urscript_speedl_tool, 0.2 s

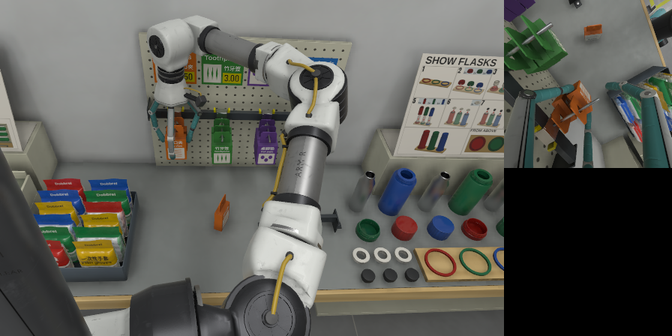R -147 704 758, -2 100 -2, -84 -3 -54, 68, tips 0 -39 200, 41 23 200, -31 18 200. Base. Camera 925, 6 72 70, 100 -9 0

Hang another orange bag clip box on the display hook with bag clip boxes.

speedl(in_tool([-0.019, -0.012, 0.014, 0.00, 0.00, 0.00]), a=5)
rq_move(178)
set_thumb([0.000, 0.000, 0.000])
set_index([0.000, 0.000, 0.000])
set_middle([0.000, 0.000, 0.000])
set_base([0.000, 0.000, 0.00])
